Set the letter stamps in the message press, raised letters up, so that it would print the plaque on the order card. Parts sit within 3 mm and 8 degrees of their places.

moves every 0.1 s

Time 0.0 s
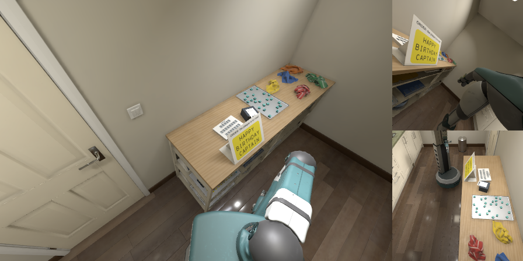C550 R587730315527588539558453566096t515488623i521606624m504606625e598634322

hold
B500500497
B500500488
B500500476
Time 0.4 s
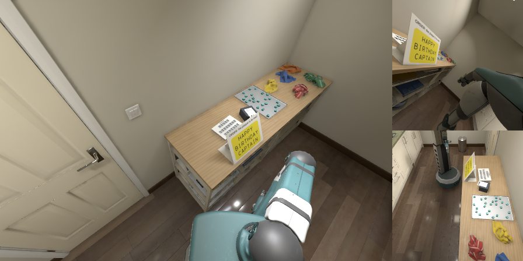C550 R587730315527588539558453566096t515488623i521606624m504606625e597634322

B500500464
B500500453
R501500500 B500500443
B500500435
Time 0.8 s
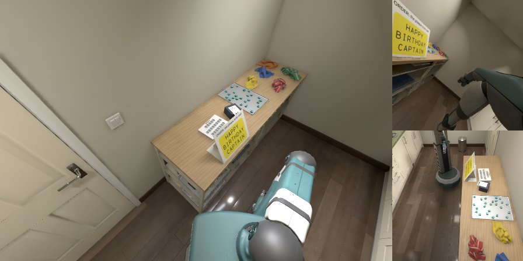C550 R587730315527588539559453566096t515488623i521606624m504606625e596634323

B500500428
R500500499 B500500422
B500500419
B500500418
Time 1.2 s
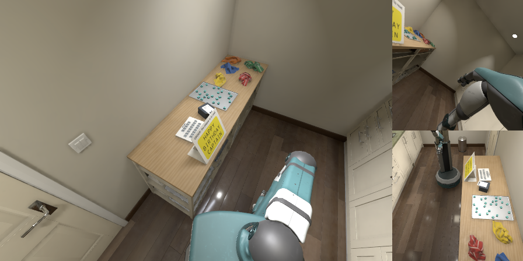C550 R587730314527588539559453566096t515488623i521606624m504606625e596634323

R500500500500500500500 B500500419
B500500421
B500500426
B500500431
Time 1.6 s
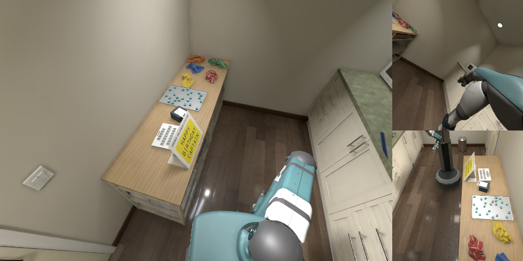C550 R587730314527588539559453566096t515488623i521606624m504606625e596634323

B500500439
B500500448
B500500459
B500500470
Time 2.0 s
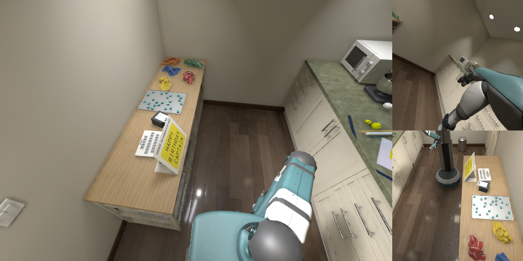C550 R587730314527588539559453566096t515488623i521606624m504606625e597634322

B500500482
hold
R499500500 B503500499
B507500501
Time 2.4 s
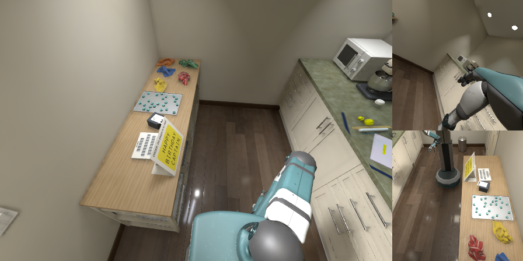C550 R587730315527588539559453566096t515488623i521606624m504606625e598634322

R500500501 B511500501
B515500501
B519500500
B523500500
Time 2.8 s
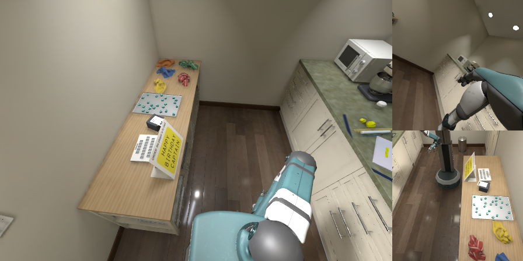C550 R587730315527588539559453566096t515488623i521606624m504606625e598634321

B528500500
B532500500
B536500500
B539500500
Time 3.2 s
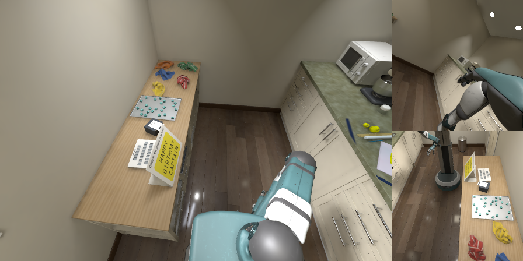C550 R587730315527588539559453566096t515488623i521606624m504606625e598634320

B543500500
B546500500
B550500500
B554500500
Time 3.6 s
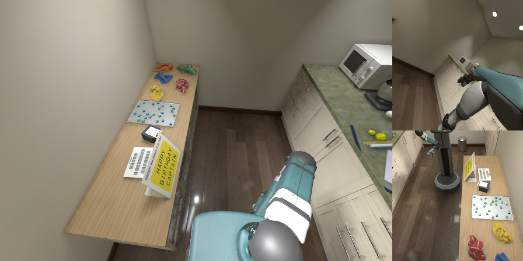C550 R587730315527588539559453566096t515488623i521606624m504606625e598634319

B557500500
B560500499
B561500499
B565500500
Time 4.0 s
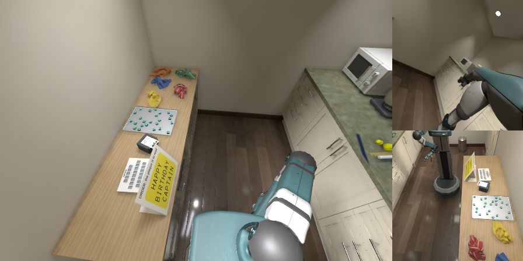C550 R587730314527588539559453566096t515488623i521606624m504606625e598634318

B567500500
B570500500
B571500500
B573500500
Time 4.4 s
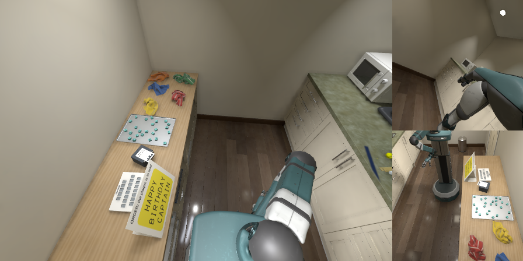C550 R587730314527588539559453566096t515488623i521606624m504606625e598634318

B575500500
B577500500
B578500500
B578500500
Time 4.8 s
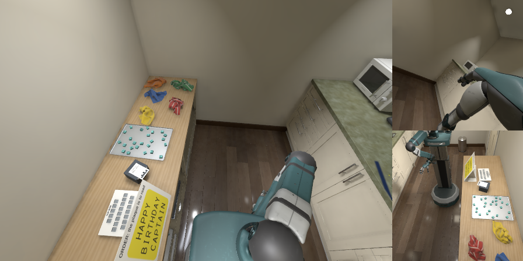C550 R587730314527588539559453566096t515488623i521606624m504606625e598634317

B579500500
B580500500
B580500500
B580500500
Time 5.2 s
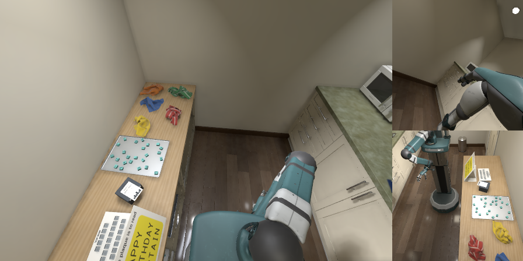C550 R587730314527588539559453566096t515488623i521606624m504606625e598634317

B580500499
B579500499
B578500500
B578500500
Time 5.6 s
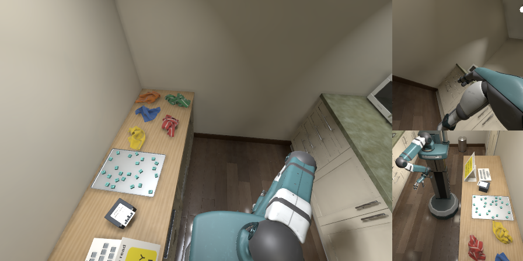C550 R587730314527588539559453566096t515488623i521606624m504606625e598634317

B576500500
B575500500
B573500500
B572500500
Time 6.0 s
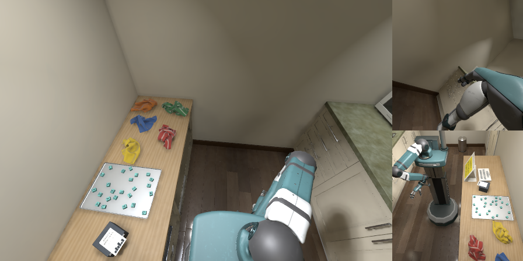C550 R587730314527588539559453566096t515488623i521606624m504606625e598634318

B569500500
B567500500
B565500500
B562500500
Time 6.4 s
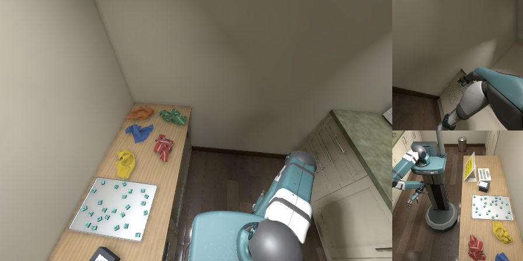C550 R587730314527588539559453566096t515488623i521606624m504606625e598634318

B559500500
B556500500
B554500500
B551500499
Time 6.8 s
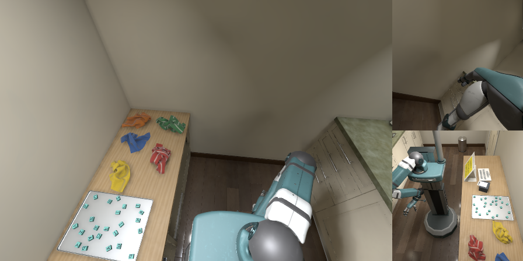C550 R587730314527588539559453566096t515488623i521606624m504606625e598634319

B547500499
B543500500
B539500500
B536500500
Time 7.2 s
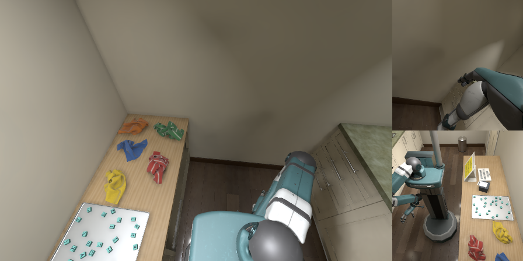C550 R587730314527588539559453566096t515488623i521606624m504606625e598634320

B532500500
B528500500
B523500500
B519500500
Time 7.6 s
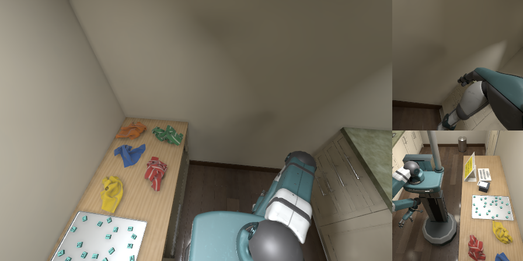C550 R587730314527588539559453566096t515488623i521606624m504606625e598634320

B515500500
B511500500
B507500500
hold
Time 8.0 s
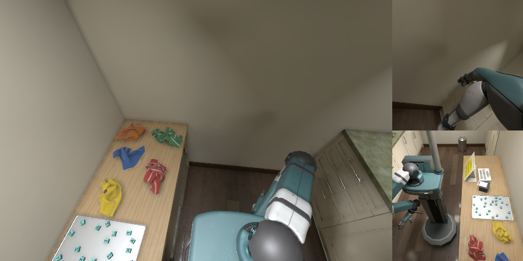C550 R587730314527588539559453566096t515488623i521606624m504606625e598634321

B501500504
B500500510
B500500518
B500500525
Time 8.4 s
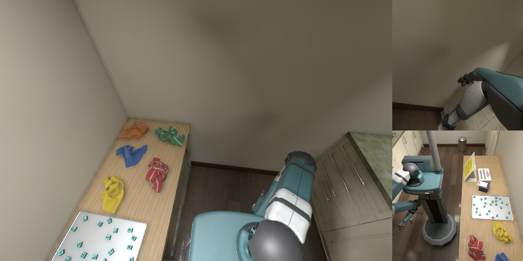C550 R587730314527588539559453566096t515488623i521606624m504606625e599634321

B501500533
R499500500 B502500539
B502500545
R499500501500500500500 B502500551
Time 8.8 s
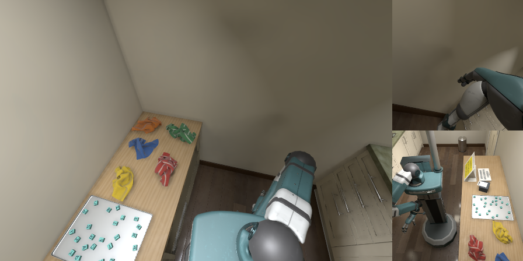C550 R587730314527588539558453566096t515488623i521606624m504606625e599634320

B501500557
B502500562
B502500567
B503500573
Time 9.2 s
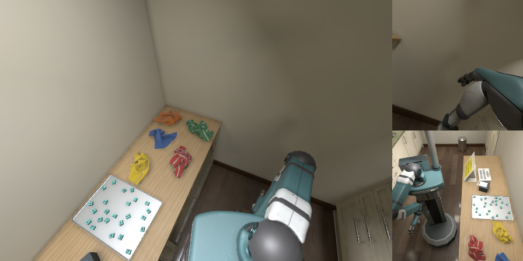C550 R587730315527588539558453566096t515488623i521606624m504606625e600634320

B502500576
B503500580
R500500500500500500500 B503500582
B503500585
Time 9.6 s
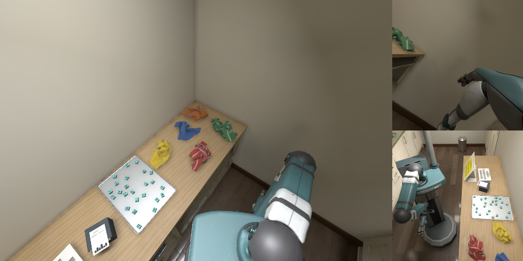C550 R587730315527588539558453566096t515488623i521606624m504606625e600634320

B502500586
B503500588
B503500588
B503500589
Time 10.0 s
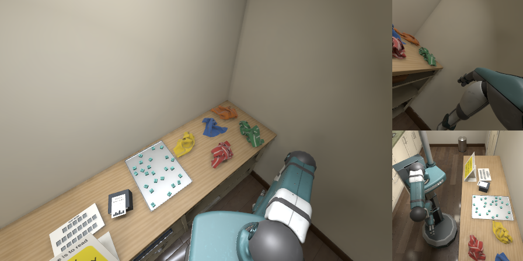C550 R587730315527588539558453566096t515488623i521606624m504606625e600634320

B503500590
B503500588
B503500586
B503500584
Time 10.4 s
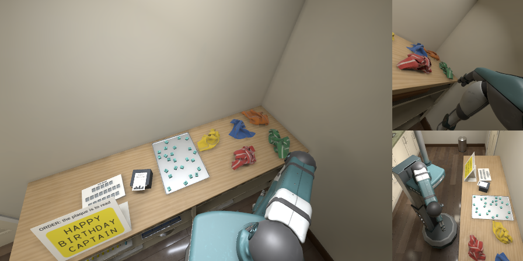C550 R587730315527588539558453566096t515488623i521606624m504606625e600634320

B503500580
B502500578
B502500574
B502500569
